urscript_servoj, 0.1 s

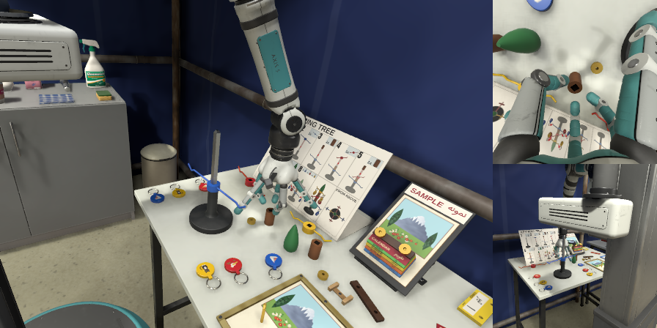R joints 25 71 83 -1 27 -90, 569 -238 828, -1 0 -100, 42 91 0, 41, tips 0 -29 147, 111 -36 131, 17 24 147, -16 23 146, -110 -36 131. Torso joints 879. Base. Camera 35 -673 1291, 62 64 -45, 76 -64 11
servoj([0.4360, 1.2368, 1.4434, -0.0094, 0.4629, -1.5637])
rq_move(188)
set_thumb([0.000, -0.029, 0.147])
set_index([0.111, -0.036, 0.131])
set_middle([0.017, 0.024, 0.147])
set_ring([-0.016, 0.023, 0.146])
set_little([-0.110, -0.036, 0.131])
set_torso([0.879])
set_base([0.000, 0.000, 0.0000])

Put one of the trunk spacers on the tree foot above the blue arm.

servoj([0.4369, 1.2511, 1.4310, -0.0091, 0.4613, -1.5649])
set_index([0.112, -0.037, 0.130])
set_middle([0.017, 0.024, 0.146])
set_little([-0.113, -0.037, 0.129])
